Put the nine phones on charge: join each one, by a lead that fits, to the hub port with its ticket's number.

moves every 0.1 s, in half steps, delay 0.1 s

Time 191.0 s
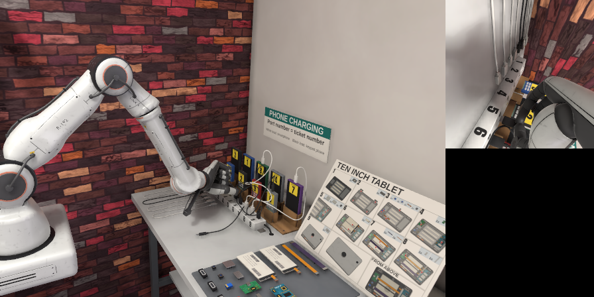C518 R517643564588538528470500595000t523557655i527576657m510564590r485561580l469559573e426527485

R497512495t507530480m500500499
R496516494
R496520494
R496524494
R496526494
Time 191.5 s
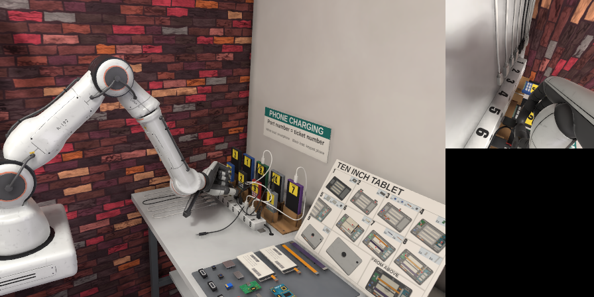C518 R517644564589537528470500595000t522557655i526576657m510564589r486561580l469559572e427528486

R496530494
hold
hold
hold
hold
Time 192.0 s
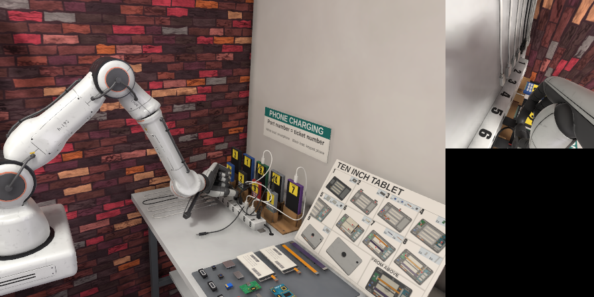C518 R517645564589537528470499595000t522557655i526576657m510564589r486561580l469559572e428529486

R497510495
R499498497500500500500i506472480
R499496497t506521486i505480486m500500503r500499502l501499502
Rt503504495i501497495m499499506r500497509l501499505
Rt502492500i499509499m499498513r500498507l502496508
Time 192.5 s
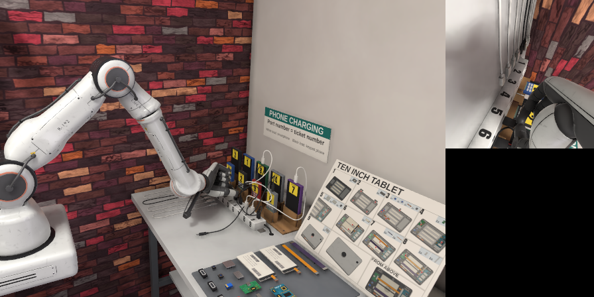C518 R517645564588537528470500595000t522557655i526576656m509563592r486559583l469558575e427529486

Rt502490500i499511500m500499508r500498510l501498509
Rt501489501i498510502r500499507l500499506
Rt500495500i499504501m500500503r500499504l500500503
Rt500499500i500500501m500499505r500500502l500500502
Rt500501500i500499500m499500503
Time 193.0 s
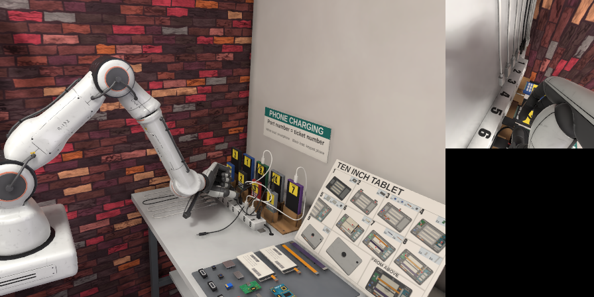C518 R517645564589537528470500595007t524546654i525587657m509562602r486557593l470556584e427528486

Rm500500503
hold
hold
R478482491
R456468479501500503500
R445466461508500513500
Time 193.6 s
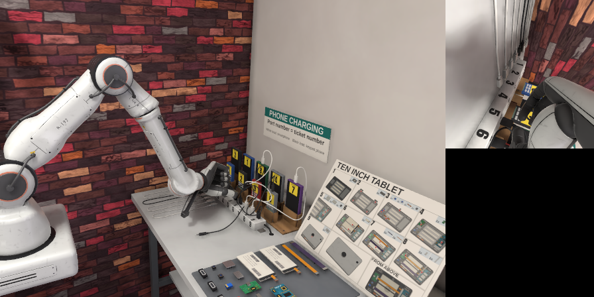C518 R514643563588537528470499595005t525547654i525586657m509561606r486557594l469556585e426527485

R447472443515500526500
R458482427521500538500
R474488426525500546500
R494492435526498550500
R510490444525496552500
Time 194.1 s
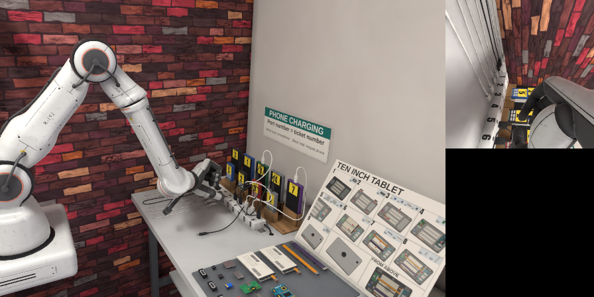C518 R502639547574557537474474593005t525547654i525586657m509561606r486557594l469556585e421517473

R521490450523494552500
R524488451518492554500t500502500i500497500
R526488452511490556500t500502499i500497499m499501499r500500499l501500499
R526488452505488554500t501510496i502490495m500500496r500500496l501500497
R526490452497488554500t500501500i500498499m500501500r500500499l501500500
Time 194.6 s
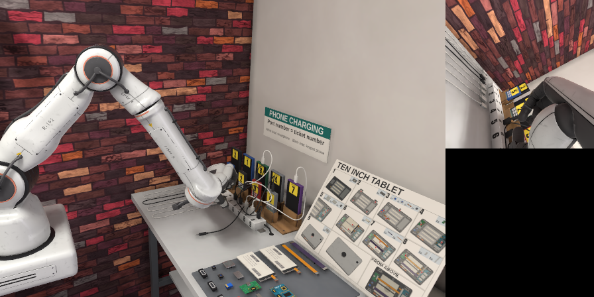C518 R506637535536578552487450585002t525549654i525584656m509562605r486557593l470556584e429520462

R526490454487486553500t500506498i501493497m500500498r500500498l500500498
R519494454479488550500t499496503i499504503m500500503r500500502l500500502
R511502453472492548500
R503512453466496546500t500496502
R496522454463498543500
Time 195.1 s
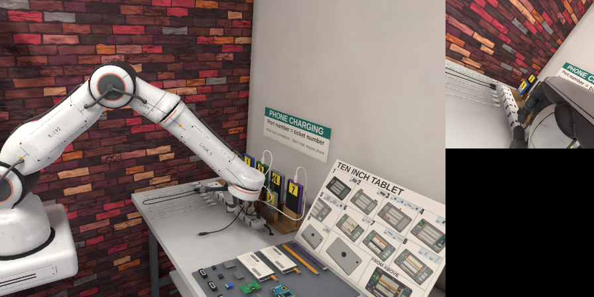C518 R508637522490592538499462592000t524551655i526583657m509561606r486557593l470556585e438529457

R490528455460502539500
R486528458459504535500
R488536467466506527500
R490544478475504517500
R493532489487502508500
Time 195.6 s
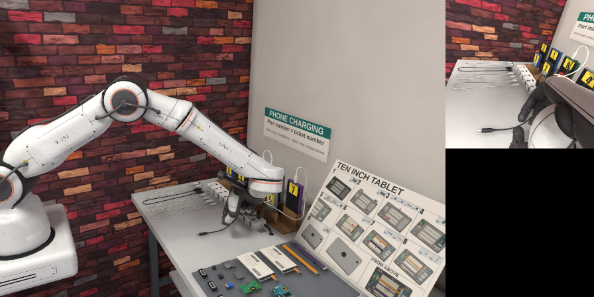C518 R505647509460591508510496599001t525550655i525583657m509561606r486557594l470556585e444537459

hold
R498496499499500497500
hold
R496500501500496500500t500498500i500502500
R473514506498480499500t500497500i500503500
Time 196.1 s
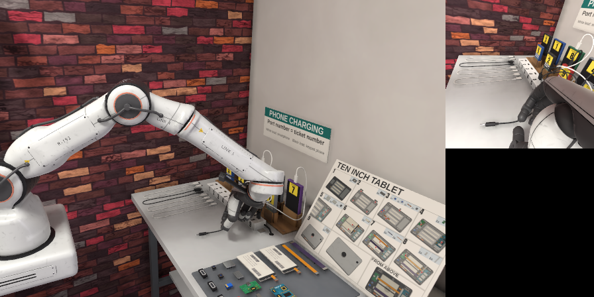C518 R504649508458591504510500600001t525550655i525583657m509561606r486557594l470556585e445540459

R448528512496462499500
R436534517496454499500
R438534516498454499500
R453536510500464500500
R468536506499478502500
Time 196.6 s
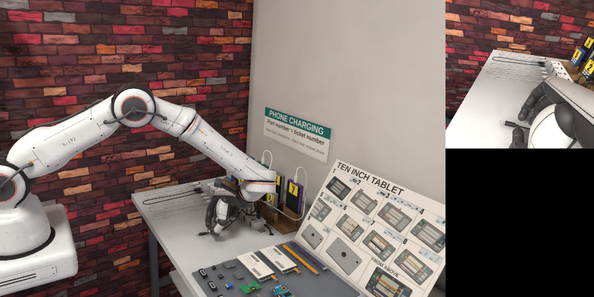C518 R491658510461591488475502597005t524547655i525586657m509561606r486557594l470556585e446543466

R485530501499490502500
R494522500t500504500i500497500
R498510499500500500500t500507500i500495500
Rt499505500
Ri500496501
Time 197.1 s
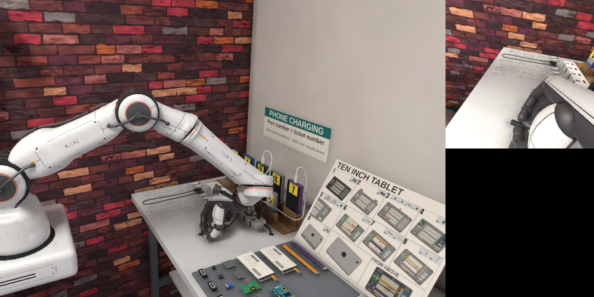C518 R489663511461591484468502595000t525552654i526583656m509561606r486557594l470556585e447546469

Rt499502501i500496501
Ri500496501
Rt499503501i500499501
Rt499502499i500497499m500500499l500500499
Rm500500497r500500498l500500498
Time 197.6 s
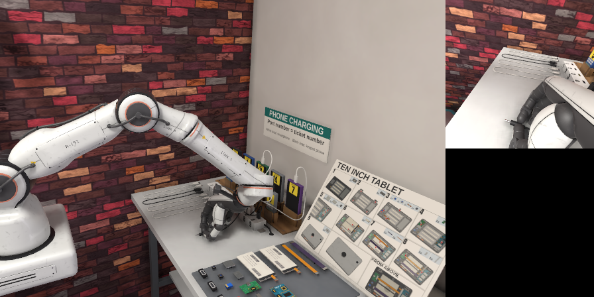C518 R489663511461591485468502595000t525554654i526580656m509561606r486557594l470556585e447547469

Rt500502498i501496498r500500497l500500497
R497508497m500500497
hold
hold
R495500496
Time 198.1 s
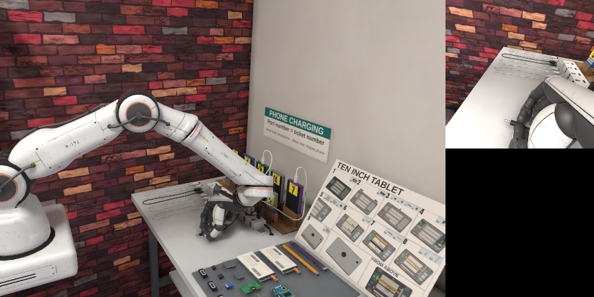C518 R489663511461591485468502595000t526554653i527579655m509561602r486557591l469556582e447547469

R495494496
R497484497
R499474497r500501499l501500499
R500464500t500503499m500501498r500501498l501501498
R500460500t500504499i500496499m500501497r500501497
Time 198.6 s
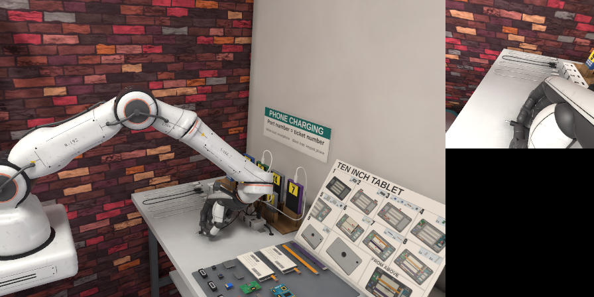C518 R488659511461591484468503595000t525554654i527578656m509561601r486557590l470556581e446545469

R498474499t500505498m500500496r500501497l500501498
Rt500506498i500495498r500501497l500500498
Rt501507497i501494497m500500497r500501497l500500498
Ri501493497l500500498
Rt501508496m500501498r499501498l500501498
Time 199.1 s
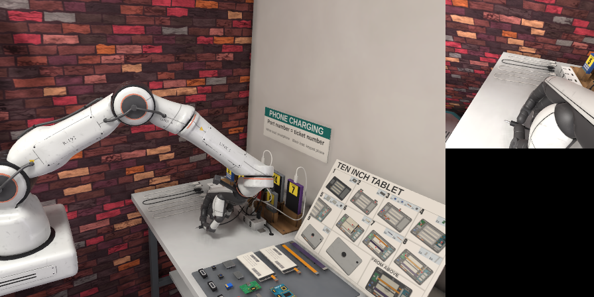C518 R488655511461591484468503595000t525554654i526578656m510562596r486559586l470557578e445542469

Rt501509496i502492496m500500498r499501498
R498498499
Rt501510495i502491495m500500498r500500498l501500498
hold
Rt501511495i501489494m500501498r500501498l501501498
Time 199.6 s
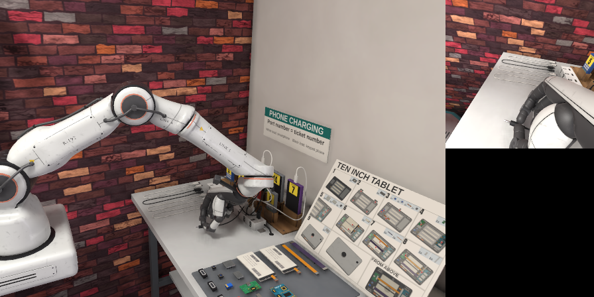C518 R488655511461591484468503595000t525554654i527578657m510563593r486559583l469558575e445542469

hold
Rt502512494m500501498r500501498l500501499
Rt502513493i502488493m500500498l500500499
hold
R502488507512502496500
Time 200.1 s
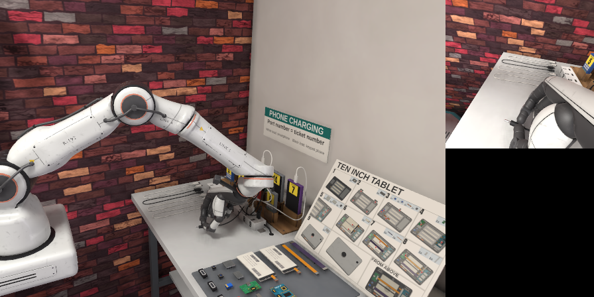C518 R488655511461591484468503595000t525554655i526578656m510564591r486560581l469559573e445542469

R510472522534508486500m500501499r499501499l500501499
R513458532547512478500t502515493i503487493
R515452532549514474500t502516492i503486492
R517452539548516469500t502517491i503485491l501499500
R515452545545518464500i502484491m500499501r500500501l501499501
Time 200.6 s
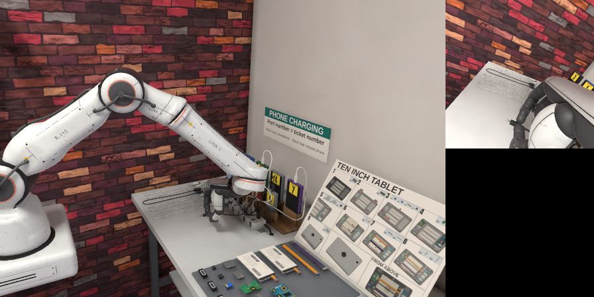C518 R493646520478596519474476593000t525555655i527578657m510564589r485561580l468560572e440533463

R510454554540518461500t503517490m499499502
R506454565537518457500t503518490i503483490r500499502l501499502
R501456580530516453500m500500502
R495460597525514449500t503519489i501482488
R489462610518512445500
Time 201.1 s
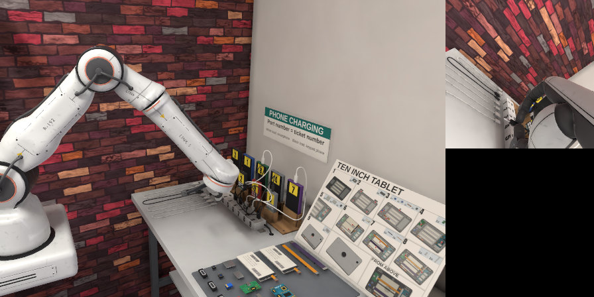C518 R497634540520585550473456586000t525555655i529578657m509563592r485560582l469558575e429521462

R487464616510510442500
R487464618504508442500t504521488i503481488
R487464618502508444500
R485464622497508444500i504480487
R485464622493506445500t504522487i503479486m500500499r500501499l501500499
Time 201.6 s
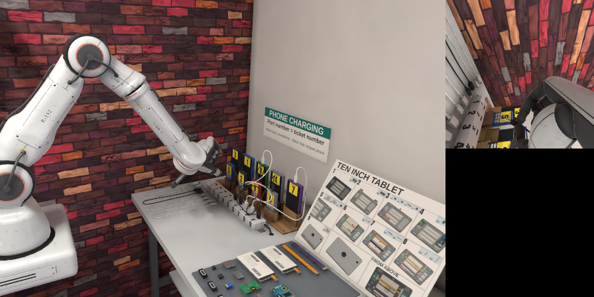C518 R498623572563560550461469586000t524555655i528578657m509563592r485560582l469558575e416515474

R494468614491506449500
R510478604490508455500t505523486
R529494585490510465500
R547506562493510477500t505524485i504478485m500500499r500500499l500501499
R554516541497508484500
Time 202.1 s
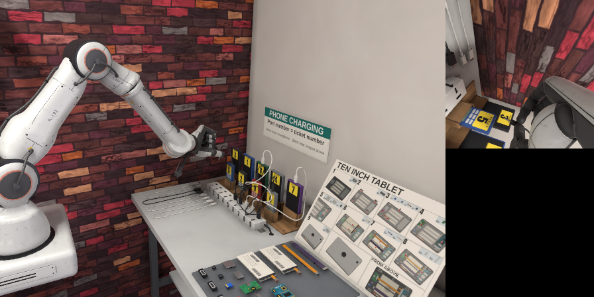C518 R503617599585535539461494592000t525555655i527578657m509563591r486560581l469558574e411518490

R549520531499504489500t505525485i504477484
R534516519500502494500
R514506509t506526484i505476483m500500499r500501499
R502498501501500498500
hold
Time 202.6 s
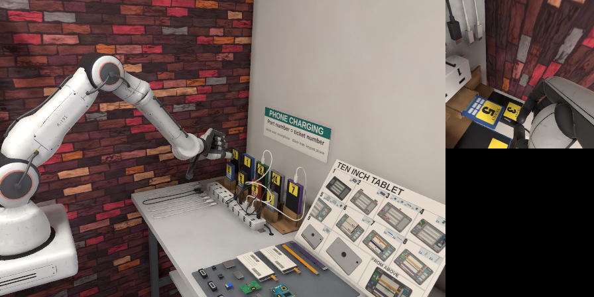C518 R512621604589530535464498593000t524555655i526578657m509563590r486561580l469559573e416527497

hold
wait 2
R499498497501500498500
R499506497496500492500
R499512497491500489500
R499512497
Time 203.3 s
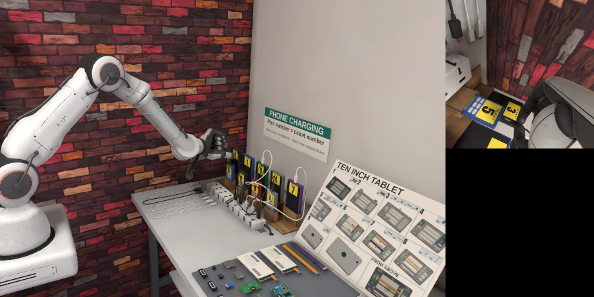C518 R512621605590528534464500593000t524555655i526578657m509563590r486561580l469559573e416528497

R499506497
R499504497
R499502497
hold
hold
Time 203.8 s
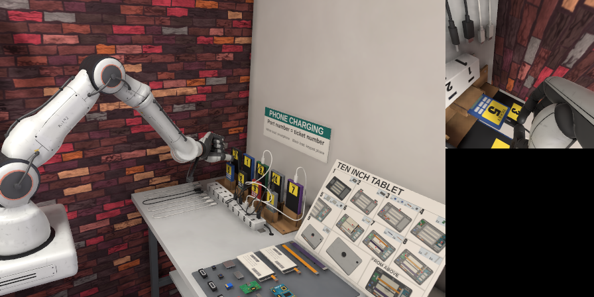C518 R512624605591526534464504593000t524555655i526578657m509563590r486561580l469559573e417529498

R499500496t506529482i506474482m500501499r499500499l500500499
R499502496i506474481
R499504496t507529481i506473481
R499506496
R497510495
R497512495
